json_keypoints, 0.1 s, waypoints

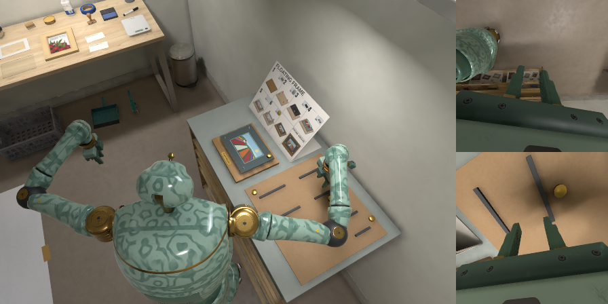R 328 -605 86, 0 1 -100, -97 -24 0, 40. L 451 394 125, 1 -1 -100, 98 18 1, 28. Base. Camera -233 -202 1201, 55 1 -84, -2 -100 -2
{"right": {"points": [328.4, -606.3, 205.9, 357.3, -597.5, 86.0, 299.0, -611.8, 85.9]}, "left": {"points": [450.0, 394.7, 245.5, 474.7, 397.8, 125.7, 427.8, 389.3, 125.3]}, "base": [0.0, 0.0, 0.000]}

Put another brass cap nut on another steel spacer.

{"right": {"points": [261.1, -698.6, 205.6, 288.6, -686.6, 85.6, 233.0, -709.2, 85.6]}, "left": {"points": [451.0, 394.2, 244.4, 475.5, 397.4, 124.6, 428.6, 388.9, 124.2]}, "base": [-0.1, 0.0, 0.000]}
